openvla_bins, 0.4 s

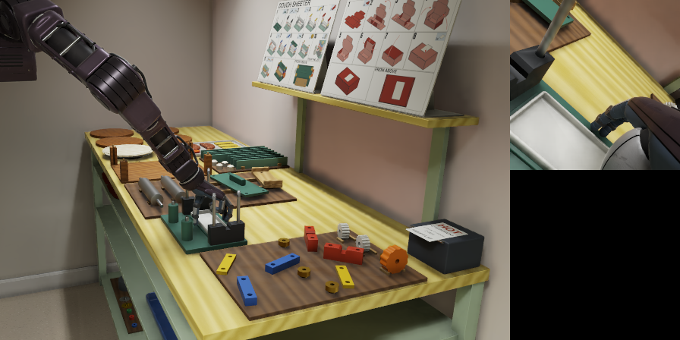R -114 127 1256, -2 96 26, 91 -9 41, 68, tips 13 -1 104, 20 79 106, 6 80 105, -8 34 52, -18 34 46. Base. Camera 486, 3 -96 -26

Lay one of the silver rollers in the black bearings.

128 105 122 128 128 128 214 128 128 128 128 128 128 128 128 128 128 128 131 129 128 129 128 128 128
